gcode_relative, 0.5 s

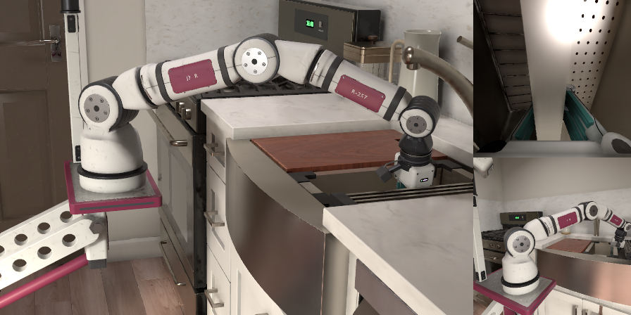R 921 -362 812, 10 21 -97, -2 98 21, 8. Camera 177 -1566 1355, 27 92 -29, 96 -28 1

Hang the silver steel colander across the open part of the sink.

G91 G1 X-0.2 Y0.1 Z-1.4 A-0.6 B0.0 C0.0 S41.5
